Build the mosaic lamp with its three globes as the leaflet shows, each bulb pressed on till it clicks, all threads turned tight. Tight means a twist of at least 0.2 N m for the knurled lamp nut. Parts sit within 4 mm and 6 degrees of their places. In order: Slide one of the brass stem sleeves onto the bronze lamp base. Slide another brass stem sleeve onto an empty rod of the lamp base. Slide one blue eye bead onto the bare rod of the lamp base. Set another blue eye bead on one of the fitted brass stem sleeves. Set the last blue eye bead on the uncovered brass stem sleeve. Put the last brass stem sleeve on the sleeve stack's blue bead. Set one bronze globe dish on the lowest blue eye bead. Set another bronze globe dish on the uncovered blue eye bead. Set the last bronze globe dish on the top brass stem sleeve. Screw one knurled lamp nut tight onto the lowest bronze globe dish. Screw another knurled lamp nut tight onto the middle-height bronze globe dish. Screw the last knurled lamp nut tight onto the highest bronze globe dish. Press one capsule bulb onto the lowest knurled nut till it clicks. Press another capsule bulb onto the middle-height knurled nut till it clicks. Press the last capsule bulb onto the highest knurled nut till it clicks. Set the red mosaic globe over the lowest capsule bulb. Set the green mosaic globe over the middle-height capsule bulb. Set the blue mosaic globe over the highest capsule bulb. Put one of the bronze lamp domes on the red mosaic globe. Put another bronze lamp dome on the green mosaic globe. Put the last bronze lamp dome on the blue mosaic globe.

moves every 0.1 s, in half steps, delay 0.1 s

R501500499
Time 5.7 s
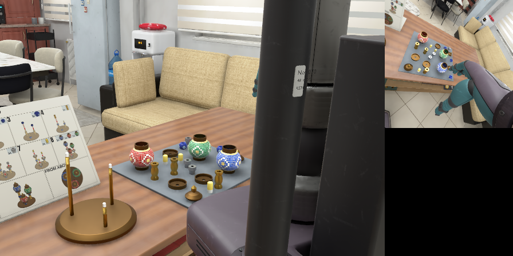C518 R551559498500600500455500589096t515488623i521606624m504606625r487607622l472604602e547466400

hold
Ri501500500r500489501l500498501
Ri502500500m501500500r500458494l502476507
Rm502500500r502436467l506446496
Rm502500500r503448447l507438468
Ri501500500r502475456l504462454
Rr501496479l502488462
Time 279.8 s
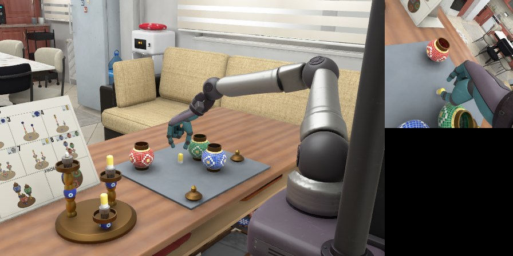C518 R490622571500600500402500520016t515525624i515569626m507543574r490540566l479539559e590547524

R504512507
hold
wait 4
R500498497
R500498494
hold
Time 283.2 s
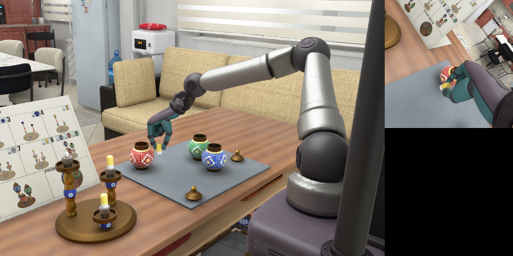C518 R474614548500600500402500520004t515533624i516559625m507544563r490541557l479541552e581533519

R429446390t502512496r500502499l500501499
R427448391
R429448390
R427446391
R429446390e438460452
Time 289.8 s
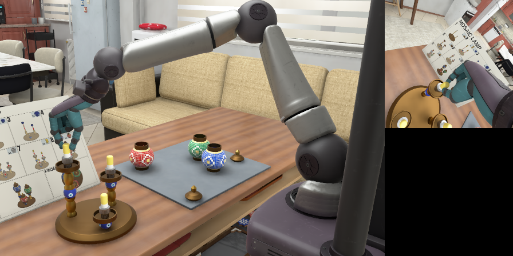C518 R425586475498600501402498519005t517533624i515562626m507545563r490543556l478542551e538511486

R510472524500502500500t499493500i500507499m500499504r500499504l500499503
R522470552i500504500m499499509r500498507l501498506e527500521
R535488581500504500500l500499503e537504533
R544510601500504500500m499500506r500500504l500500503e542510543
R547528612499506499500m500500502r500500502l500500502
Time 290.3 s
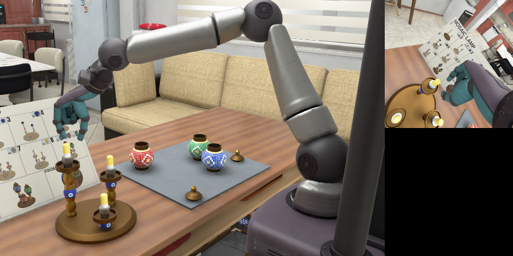C518 R427582481498600501402498520016t516525624i515569625m506543571r490540562l479540556e542510489

R549534617499508499500t499492500i499507500m500500502r500500502
R549538617500508500500t499485500i499514500r500500502
R550538618500508500500r500500502l500500501
R550538618500508500500i500508500e536528546
R550538618500510500500e535532547
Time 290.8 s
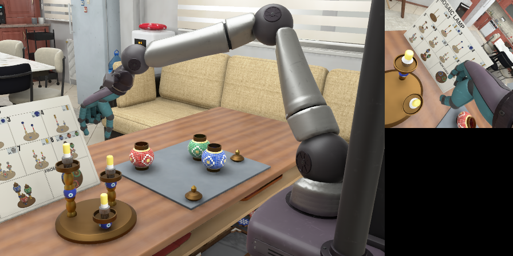C518 R436589505499600501403499525034t515513624i515581625m506543574r490541566l479540558e550513497

R549538617500510500500
R549538617500510500500l501499501
R549538617500508500500
R549538617500508500500
R549538617500508500500e528548546
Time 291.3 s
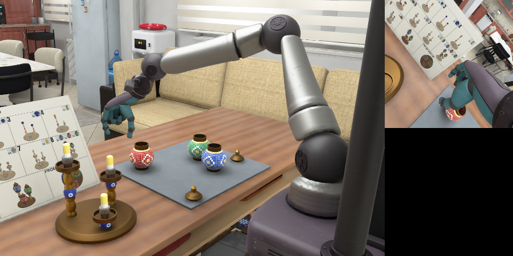C518 R446597530499600500405499531039t515510624i515584625m506543574r490540566l479539560e557520507

R549538617501508499500e526552548
R547542609501506499500
R543544600500506500500
R532542573
R521536545
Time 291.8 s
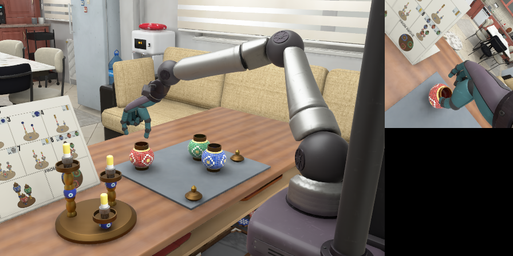C518 R455605553500600500407500536039t515510624i515584625m506543574r490540566l479539560e563530516

R510524521
hold
hold
hold
hold
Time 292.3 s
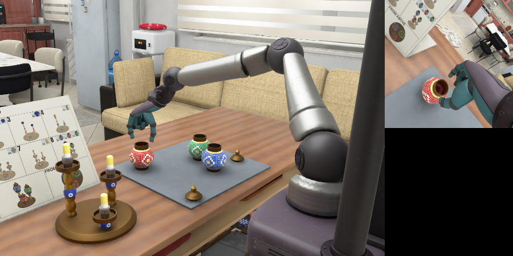C518 R458611559500600500407500537039t515510624i515584625m506543574r490540566l479539560e563534519

hold
hold
R500498497
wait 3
R501504496
R501510493
R501520493
R503528494t500506500i500495500
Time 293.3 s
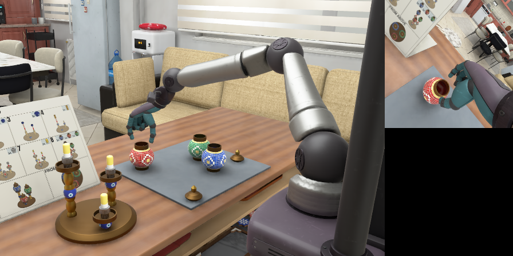C518 R458612559500600500407500537039t515510624i515584625m506543574r490540566l479539560e563534519

R503530497501502499500
R501524499i500495500
R500514497t500504500i500495500
R501506499500500500500i500495500
Rt500503500i500495500
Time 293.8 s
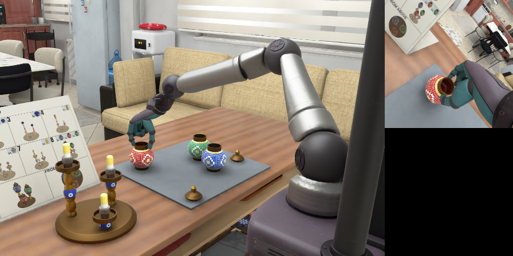C518 R458617558500600501407500537030t515516624i515578625m506543574r490540566l479539560e562535519

R501500499t501501500i501498500
Rt501508500i501492499m500500498r500500498l500501498
Rt502514498i502485497m500500497r500500497l500500497
Rt501517498i501483497m500500497
R501498499t501517497i502482497m500500497r500500497l501500497
R501486499t501517497m500500497r500500497
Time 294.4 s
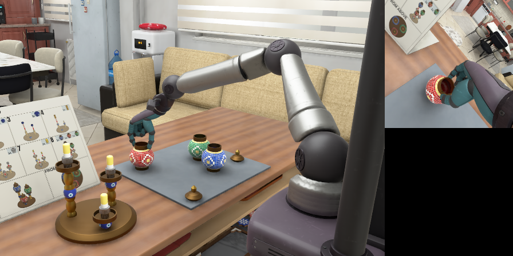C518 R458617558500600500407500537026t515518624i515575625m506543571r490540564l479539557e562535519

R501468499m500500497l501501498
R501432499500500500500m500500497r500500497l500500498e510484490
R501400499e512474484
R501374499m500500497r499500497l500500498e512466479
R500362497e507462476
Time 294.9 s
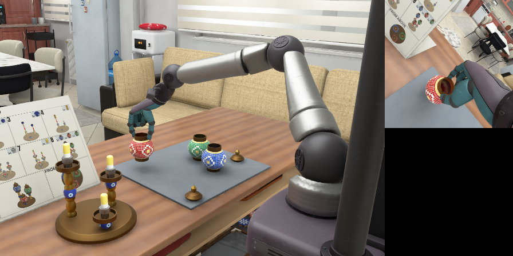C518 R458608558500600500407500537026t515518624i516575626m506543567r491540560l479539554e563533518

R500358492500498500500m500500497r500501498l500501498e504460473
R498362479500496500500e501462473
R496378449500492500500
R493402418500488500500m500501499r499501499l500501499
R491436388500486500500
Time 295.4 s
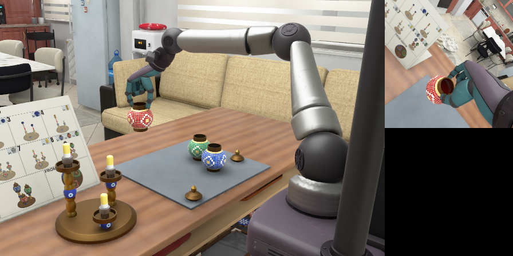C518 R457579554500600501406500535026t515518624i516575626m506543564r491541557l479540552e565524512

R491466371499484499500
R489484362499482499500t502517497m500501500r500501499l500501500
R489494359500482500500e511466466
R489496359500480500500e506470467
R489498359500480500500e502472469
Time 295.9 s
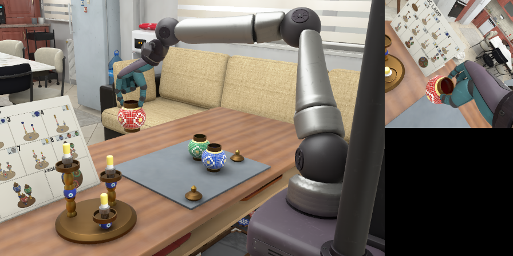C518 R455573527500600501403500523027t515518624i516575626m506545563r490542556l478542551e568514503

R489498359497480500500
R487496357499480501500
R489496359500480500500
R490496357500480500500
R489498359499482499500e481480468
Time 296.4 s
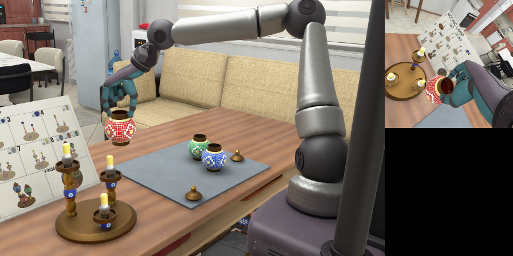C518 R452572498500600501400500509027t515518624i516575626m506545563r490542556l478542551e568508496

R489500359497482500500
R489508362499484501500
R492522367500486500500
R494552391500488500500
R496578421500490500500
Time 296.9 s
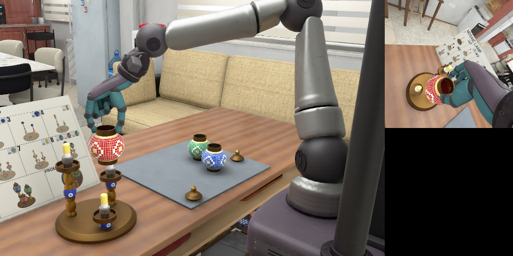C518 R449575469500600500400500497027t515518624i516575626m506545563r490542556l478542551e563504488

R498580456
R501564479e473508505
R504536493e486506506
hold
hold
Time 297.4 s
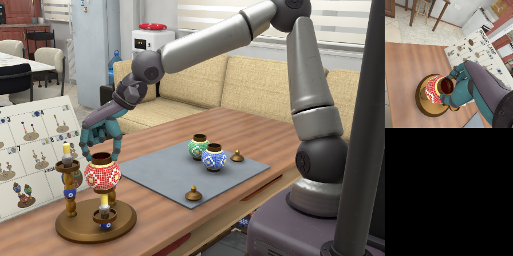C518 R449588461501600500400501494027t515518624i516575626m506545563r490542556l478542551e556504486

hold
hold
R503498500
hold
R504498501
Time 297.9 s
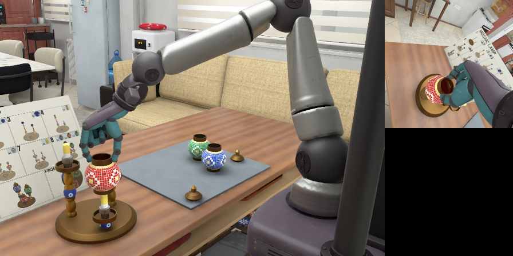C518 R449589461500600500400500494027t515518624i516575626m506545563r490542556l478542551e556504486

hold
hold
hold
hold
R503504500499500501500
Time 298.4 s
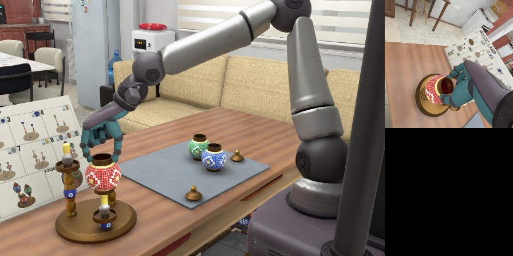C518 R449589462500600500400500494027t515518624i516575626m506545563r490542556l478542551e556504486

R501514501
R503532503
R503548500499500501500
R503560500
R501564499
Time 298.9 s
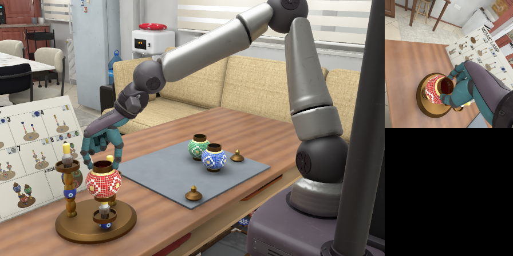C518 R449595462500600500400500494027t515518624i516575626m506545563r490542556l478542551e554505487

R503556500
R503544500
R503532500
R503524500
R503514500
